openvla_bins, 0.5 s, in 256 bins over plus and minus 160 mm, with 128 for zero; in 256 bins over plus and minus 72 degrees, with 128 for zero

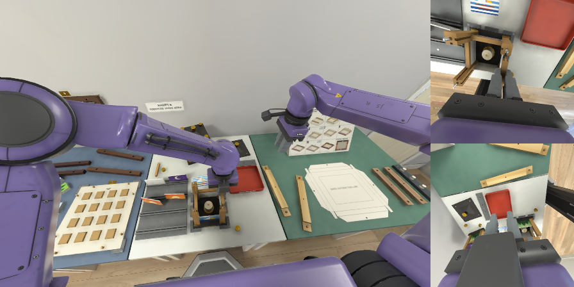R 242 9 530, 0 67 74, 9 74 -67, 22. L 24 177 539, 1 70 72, 99 -8 7, 10. Base. Camera 701, 0 -67 -74

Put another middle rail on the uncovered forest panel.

128 128 128 128 128 128 60 127 132 137 125 129 128 0 128 128 128
